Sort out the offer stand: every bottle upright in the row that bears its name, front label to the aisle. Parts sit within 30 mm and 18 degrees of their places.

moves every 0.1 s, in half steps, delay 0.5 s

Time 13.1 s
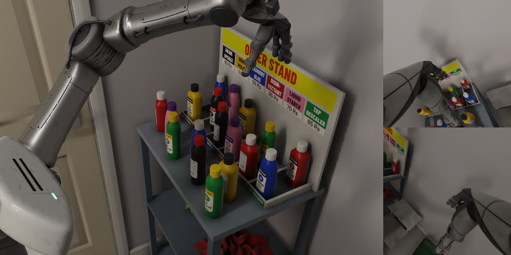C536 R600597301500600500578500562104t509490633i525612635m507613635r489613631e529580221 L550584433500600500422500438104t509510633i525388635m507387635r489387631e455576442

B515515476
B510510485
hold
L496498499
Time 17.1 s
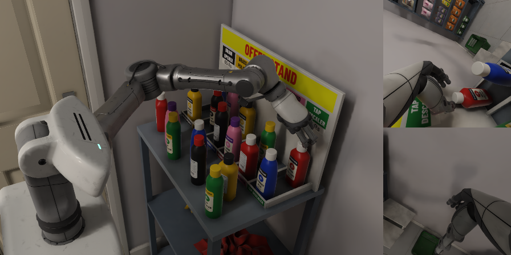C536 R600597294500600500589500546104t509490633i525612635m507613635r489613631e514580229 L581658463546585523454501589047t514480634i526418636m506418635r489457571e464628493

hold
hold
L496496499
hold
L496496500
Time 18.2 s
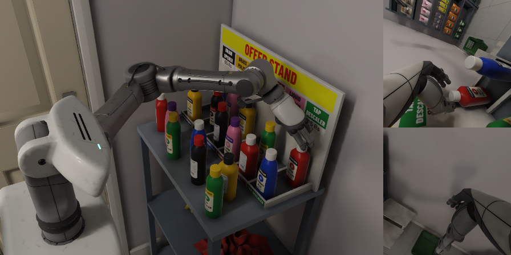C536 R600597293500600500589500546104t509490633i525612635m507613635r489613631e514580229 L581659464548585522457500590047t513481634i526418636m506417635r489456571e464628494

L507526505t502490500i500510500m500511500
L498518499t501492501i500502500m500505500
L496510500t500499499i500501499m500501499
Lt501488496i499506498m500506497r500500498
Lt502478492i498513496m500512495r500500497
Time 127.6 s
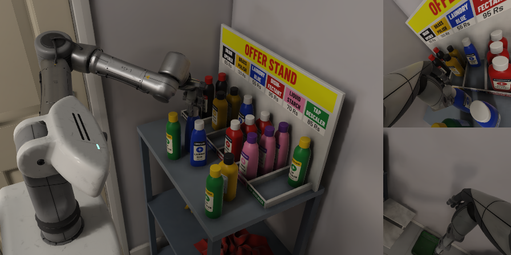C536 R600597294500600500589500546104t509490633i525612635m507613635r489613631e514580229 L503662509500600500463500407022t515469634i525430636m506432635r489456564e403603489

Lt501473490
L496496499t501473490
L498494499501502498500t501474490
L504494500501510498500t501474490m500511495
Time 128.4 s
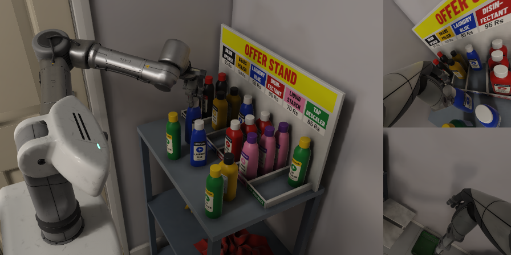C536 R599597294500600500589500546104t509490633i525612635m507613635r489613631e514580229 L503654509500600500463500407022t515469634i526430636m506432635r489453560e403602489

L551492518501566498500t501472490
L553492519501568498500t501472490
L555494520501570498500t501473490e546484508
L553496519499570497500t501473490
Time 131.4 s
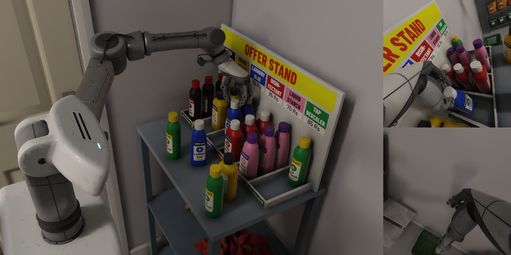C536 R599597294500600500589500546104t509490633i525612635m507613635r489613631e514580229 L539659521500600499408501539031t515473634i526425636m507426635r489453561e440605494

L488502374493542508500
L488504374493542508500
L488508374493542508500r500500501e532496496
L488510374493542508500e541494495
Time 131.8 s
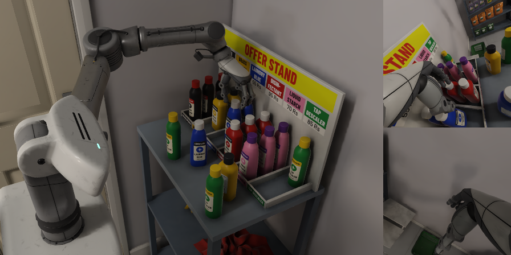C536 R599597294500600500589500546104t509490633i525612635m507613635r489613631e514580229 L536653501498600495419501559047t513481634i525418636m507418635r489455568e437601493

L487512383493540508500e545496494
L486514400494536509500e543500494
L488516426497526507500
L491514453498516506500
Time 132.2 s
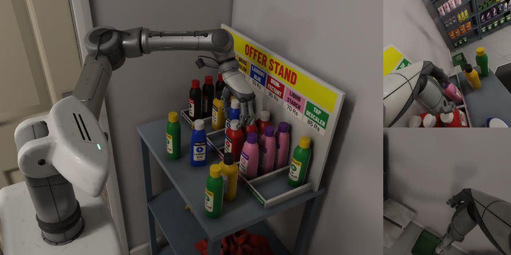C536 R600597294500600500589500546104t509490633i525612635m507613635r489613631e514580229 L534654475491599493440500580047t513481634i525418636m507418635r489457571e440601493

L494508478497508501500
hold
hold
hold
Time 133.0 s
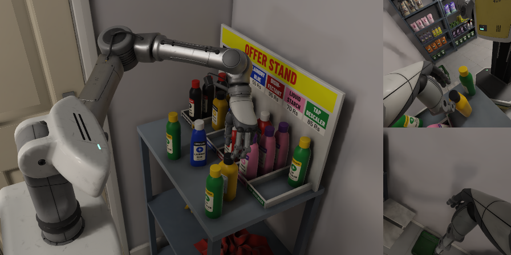C536 R599597293500600500589500546104t509490633i525612635m507613635r489613631e514580229 L531658451483598493466500594047t513481634i525418636m507418635r489456571e449600491

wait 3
L492518499t500497501i500505500m500504500
L486536497t501494501i500508500m500507500
L488538497t502490501i500511500m500510500
L494528500500500500500t502489500m500511500
L498516499i500507500m500505500
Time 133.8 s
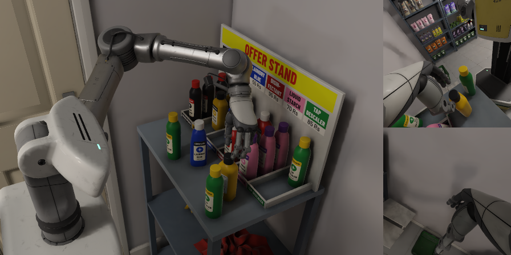C536 R600597293500600500589500546104t509490633i525612635m507613635r489613631e514580229 L531658452482598493466500594047t513481634i525418636m507418635r489456571e449601491

L498508499t501495500i500502500m500502500
L497506501t501490497i499507498m500505498r500500499
L497504501t502479493i498511496m500510496r500500497
Lt503471489i498515495m499514494
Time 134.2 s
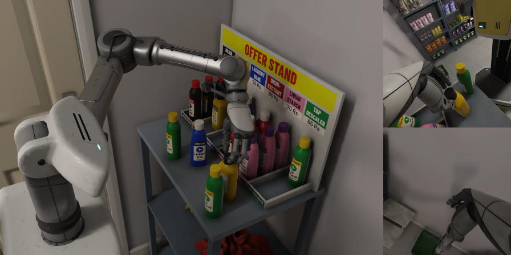C536 R600597293500600500589500546104t509490633i525612635m507613635r489613631e514580229 L529665451482598493466500594031t515473635i525427636m507426635r489456571e448603492

Lt503471489i498515495r500500497
Lt503471489i498516495m499514494r500500497
L498500499t503471490r500500497
L498492499t503471490r500500497e506492496
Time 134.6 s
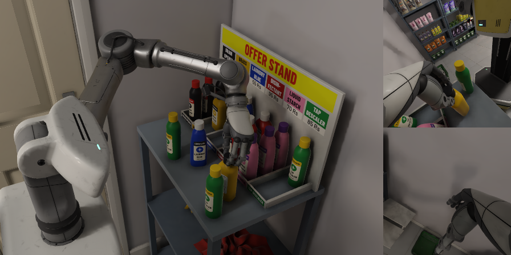C536 R599597293500600500589500546104t509490633i525612635m507613635r489613631e514580229 L529666451482598493466500594024t515470635i526430636m507429635r489456571e448604493

L498478499t503471490r500499497
L498454499t503472490m500514495r500499497
L496438499t502472490m500513495r500499497
L496454500t502473490i497515495
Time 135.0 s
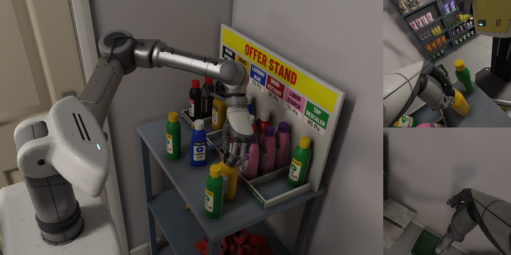C536 R600597293500600500589500546104t509490633i525612635m507613635r489613631e514580229 L529666451482598493466500594022t515469634i526431635m506430635r489456567e448604493

Lt502474491r500499498
Lt502474491i498514495
L500498500t502474491m500512495r499498499
L497494501500498500500t502475491
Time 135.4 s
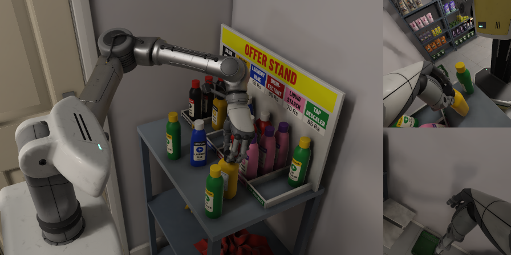C536 R600597294500600500589500546104t509490633i525612635m507613635r489613631e514580229 L529660451482598493466500594022t515469634i526431636m506430635r489455563e447601492

L494486510500490500500t502475491
L489476523499480497500t502475491
L487460542499464497500t502474491e450486502
L488444558499448497500t502474491e436480498
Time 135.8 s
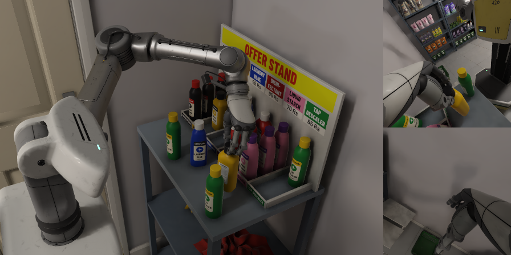C536 R600597294500600500589500546104t509490633i525612635m507613635r489613631e514580229 L529657451482598493466500594022t515469634i526431635m506430635r489454561e447600491

L487434566500438500500t502474491e429480495
L485430569500434500500t502474491e429486493
L487428570500434500500t502474491e435486491
L487430570500434500500t502474491
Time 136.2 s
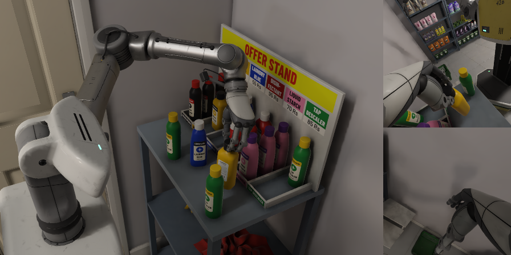C536 R600597293500600500589500546104t509490633i525612635m507613635r489613631e514580229 L528654455484598491456501590022t515469634i526431635m507430635r488453560e440599492

L488432568503434499500t502474491
L487436570503434499500t502474491
L486442572502434501500t502474491
L485454576502432501500t502474491
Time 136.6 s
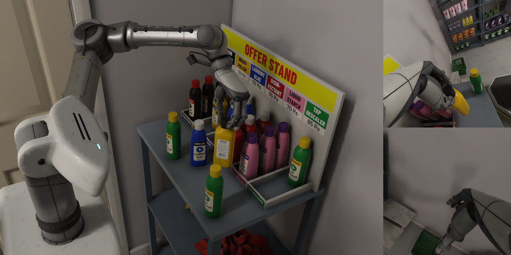C536 R599597294500600500589500546104t509490633i525612635m507613635r489613631e514580229 L526640469490598484421501561022t515469634i526431635m507430635r488453560e425595491

L485482576502430501500t502474491
L480510576503430499500t502474491
L479534574503432499500t502474491
L480548572502432501500t502474491
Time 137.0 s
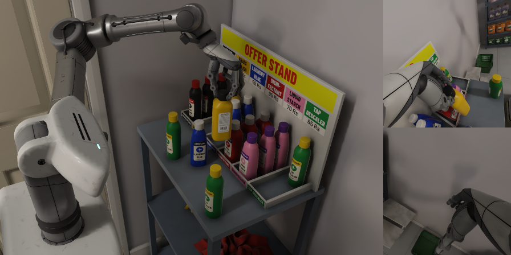C536 R599597294500600500589500546104t509490633i525612635m507613635r489613631e514580229 L524627484498598481401501517022t515469634i526431635m507430635r488453560e415594489

L481556568502432501500t502474491
L482558566502434501500t502474491
L482560566502434501500t502474491e503506503
L482562566502432501500t502474491e515502506
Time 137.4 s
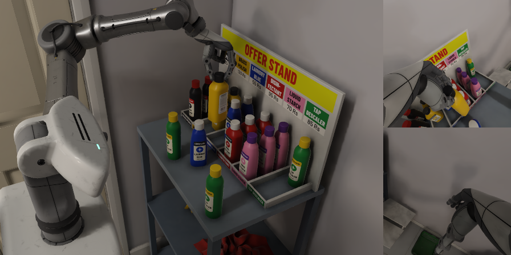C536 R600597294500600500589500546104t509490633i525612635m507613635r489613631e514580229 L521625500507598482406501466022t515469634i526431635m507430635r488453560e407597488

L484562567502432501500t502474491
L487566566502436501500t502474491i497514495
L493572560504442501500t502474491
L500572549503452503500t502474491
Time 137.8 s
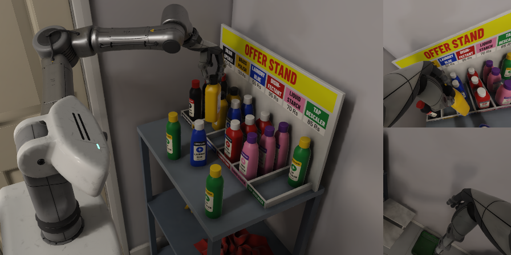C536 R599597294500600500589500546104t509490633i525612635m507613635r489613631e514580229 L518637516515598487433500426022t515469634i526431635m507430635r488453560e405600489

L501566530501466503500t502473490
L502554512502482501500t502473490m500513495
L499538502t502473490i497515495
L499524497502498501500t502473490e513498501
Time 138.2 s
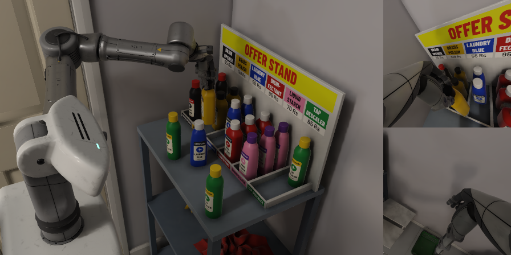C536 R599597294500600500589500546104t509490633i525612635m507613635r489613631e514580229 L515651531519598495475500403022t515469634i526431635m507430635r488453560e411602491

L497510497t502473490e509496499
L499500497500500500500t502473490i498515495
Lt502472490
Lt502472490
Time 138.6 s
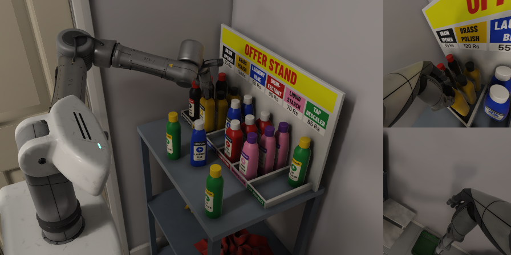C536 R600597294500600500589500546104t509490633i525612635m507613635r489613631e514580229 L516664537519598500496501400022t515469634i526431635m507430635r488453560e417604493

Lt501479493i498512496m499510496
Lt500493498i499504499m500504499
Lt500501500i500499500m500499500
L496498499
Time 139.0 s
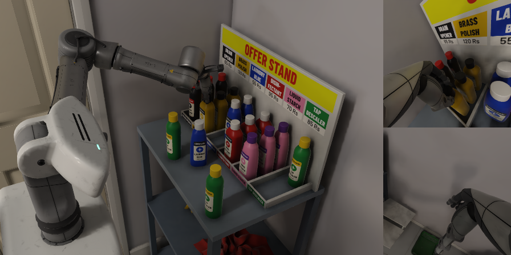C536 R599597293500600500589500546104t509490633i525612635m507613635r489613631e514580229 L516666537519598501497501400022t515469634i526431635m507430635r488453560e418603493

Li500499500m500499500
L496492499t500500499i500499500m500499500
L494482498500502500500t500502500i500497500m500497500
L490460492502506501500t499506500i499493500m500493500r500501503
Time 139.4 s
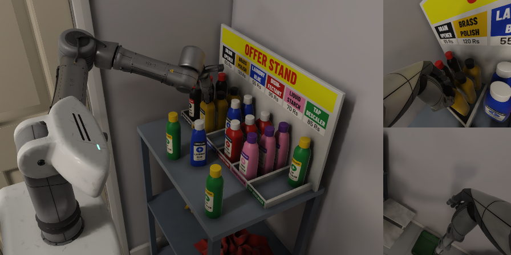C536 R599597294500600500589500546104t509490633i525612635m507613635r489613631e514580229 L516666537518598501497501400025t515471634i526430635m507430635r488453560e418603493

L485444479501514503500t499509500i499491500m500491500r501503507
L481442450501530507500i500491500m500492500r501503507
L481454419503544510500i500495500m500496500r500502507
L484470401502552512500
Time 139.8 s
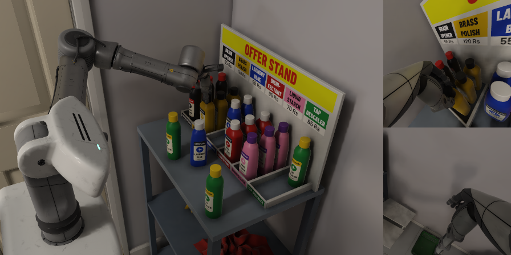C536 R600597294500600500589500546104t509490633i525612635m507613635r489613631e514580229 L515665537518598500496501400028t515472634i526428636m507428635r488453560e417603493

L485486393502554512500r500500503
L486496389502556512500i500501500
L486500389502554512500
L489504399503550510500
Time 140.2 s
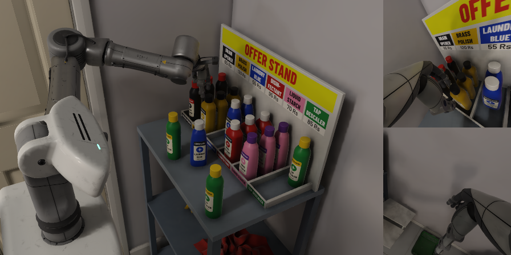C536 R599597294500600500589500546104t509490633i525612635m507613635r489613631e514580229 L512654527514599499476502403047t514480634i525417636m507418635r489456568e409602490

L493508411503544508500
L496508436502532505500
L497508458501520503500
L498504478499510502500
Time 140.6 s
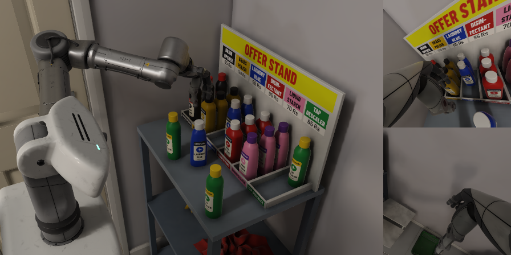C536 R599597294500600500589500546104t509490633i525612635m507613635r489613631e514580229 L508653504505600498441501419047t513481634i525418636m507418635r489456571e400603488

hold
hold
hold
L497520497t500497500i500504500m500504500
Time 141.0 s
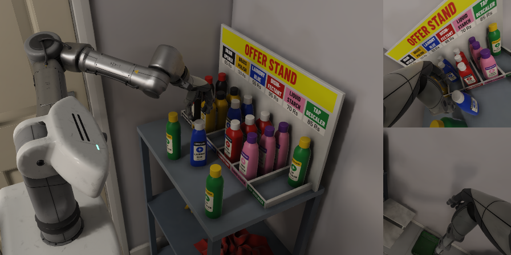C536 R599597293500600500589500546104t509490633i525612635m507613635r489613631e514580229 L507655490501600501423501436047t513481634i525418636m507418635r489456571e398604488

L496540494t501493501i500508500m500507500
L495540496t502490501i500510500m500510500
L498528499t502489500i500511500m500511500
L498518499t501493500i500506500m499500500
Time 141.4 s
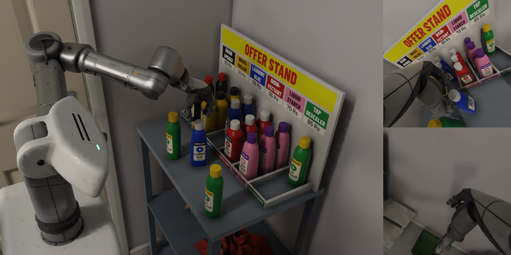C536 R599597294500600500589500546104t509490633i525612635m507613635r489613631e514580229 L507655489500600500422500437047t513481634i525418636m507418635r489456571e398604488

L498510499t500498500i500505500m500496500
Lt501490497i499506498m500505498r500500499
Lt502479493i498511496m500513496r500500497
Lt503471489i498515494m499517494
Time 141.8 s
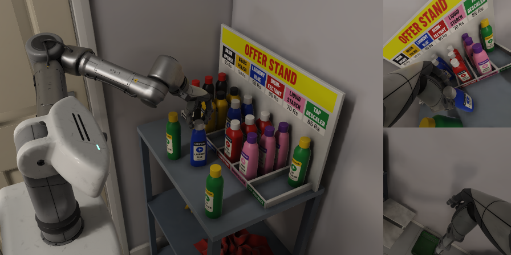C536 R600597294500600500589500546104t509490633i525612635m507613635r489613631e514580229 L507662489500600500422500437027t515472635i525428636m507428636r489456571e398605488

Lt502479493i498511496m499510496r500500497
Lt501481494m500509497r500500497
L497496497t501481494r500500497
L497488497t501481494r500500497
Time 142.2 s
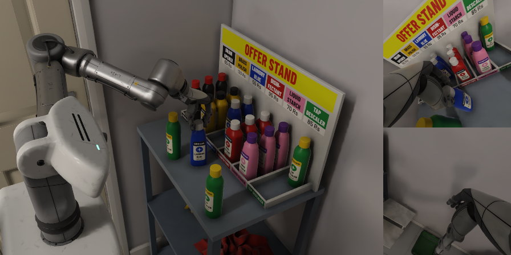C536 R599597294500600500589500546104t509490633i525612635m507613635r489613631e514580229 L507664489500600500422500437024t515469634i526430636m507429635r489456570e399605488

L498476499t501481494r500499497
L498454499t502478493i499512497m499511496r500499497
L498440499t502475491i498514496m499512495r500499497
L499452497t502472490i498515495m499514495r500499498
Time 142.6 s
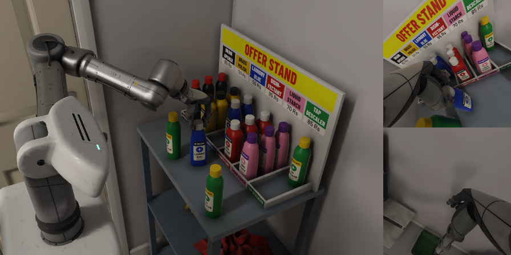C536 R599597294500600500589500546104t509490633i525612635m507613635r489613631e514580229 L507664489500600500422500437023t515469634i525431635m507429635r489456566e398605488

L499478497t502472490
Lt502473490r500498499
Lt502472490
L499498502500502500500t502472490
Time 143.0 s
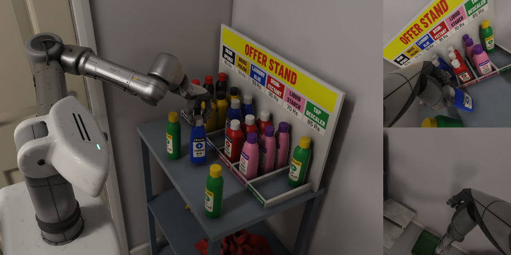C536 R599597294500600500589500546104t509490633i525612635m507613635r489613631e514580229 L507656489500600500422500437023t515469634i526431635m506429635r489455562e398604488

L503496510500512500500t502472490
L512494520500526500500t502472490
L523492535498546499500t502472490m500513494
L533492548498562499500t502472490e516492504
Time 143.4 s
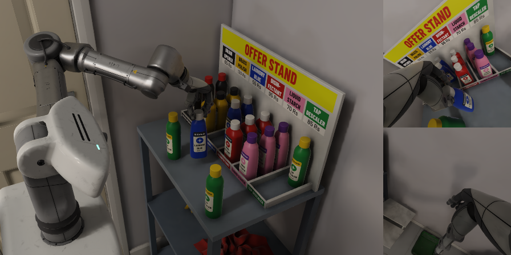C536 R600597294500600500589500546104t509490633i525612635m507613635r489613631e514580229 L507654489500600500422500437022t515469634i526431635m506430635r489453560e398604488

L538492556501570498500t502472490e534484507
L541492559501574498500t502472490e554478511
L541492559501576498500t502472490
L542494558501574498500t501472490
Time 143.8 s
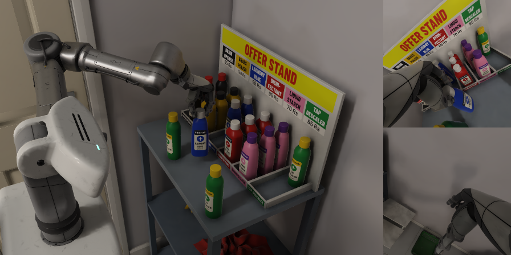C536 R599597293500600500589500546104t509490633i525612635m507613635r489613631e514580229 L510653493499600499412499453022t515469634i526431635m506430635r489453560e398604488

L540506550501572498500t501472490
L534520544501566498500t501472490
L521534528501548498500t501472490
L507542514501528498500t501472490
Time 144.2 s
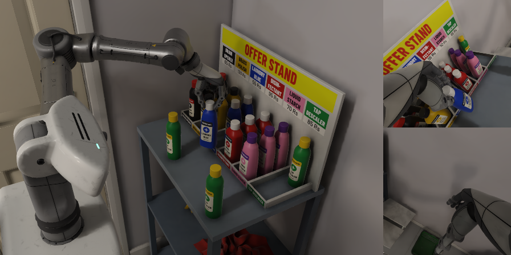C536 R599597294500600500589500546104t509490633i525612635m507613635r489613631e514580229 L519653505499600499400499504022t515469634i526431635m506430635r489453560e408600490

L499536504503512499500t501472490e524510505
L496524499t501472490e514502501
L499510497t501472490
Lt501472490
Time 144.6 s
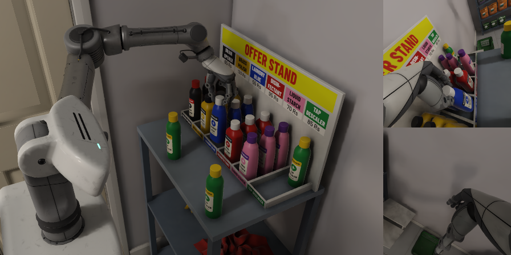C536 R600597294500600500589500546104t509490633i525612635m507613635r489613631e514580229 L526657515500600499412500548022t515469634i526431635m506430635r489453560e427601493

Lt501472490
Lt501473490
L496498499t500479493i498511496m500510496
L496496499t500493498i499504499m500503499
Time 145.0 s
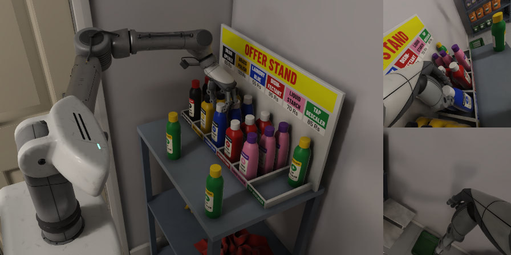C536 R599597294500600500589500546104t509490633i525612635m507613635r489613631e514580229 L526664515500600500415500553022t515469634i526431635m506430635r489453560e429603494

Lt500501500i500499500m500499500
hold
L498494499i500499500m500499500
L498488499t500500499i500499500
L495480496t500502500i500497500m500498500
